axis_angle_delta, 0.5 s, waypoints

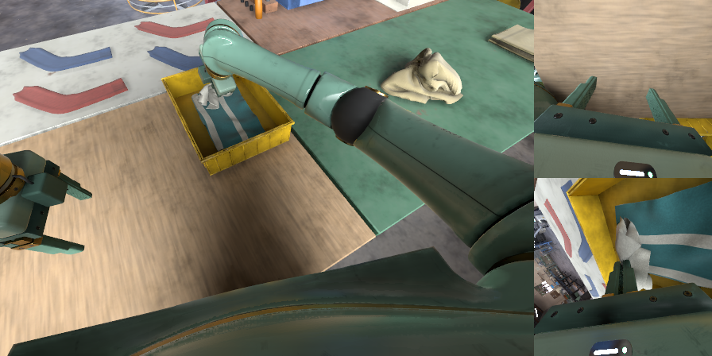R 712 29 911, 62 21 -75, -72 -23 -66, 4. L 330 282 953, 0 0 -100, 100 8 0, 88. Base. Camera 158 -13 1290, 48 -10 -87, -20 -98 0

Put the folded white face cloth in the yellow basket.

right position: -4.2 -1.3 -3.5; rotation: -0.30 0.95 0.02 9.7; gripper: 0.0
left position: 0.0 0.0 0.0
